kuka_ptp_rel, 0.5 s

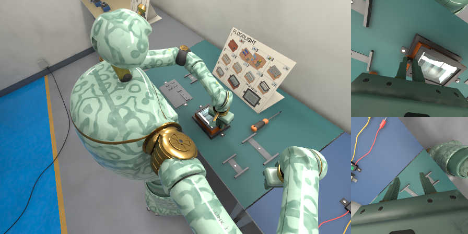R joints 60 99 -63 129 117 -95 3, 307 -428 190, 0 0 -100, -84 54 0, 52. L joints 80 -1 -101 91 102 -97 -43, 361 -78 70, 1 0 -100, -22 98 0, 14. Torso joints 346. Base. Camera 36 -443 855, 17 57 -81, 84 -51 -18

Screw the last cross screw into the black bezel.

L: PTP_REL {A1 4.32, A2 -1.09, A3 -4.54, A4 -0.46, A5 1.90, A6 6.19, A7 62.46}
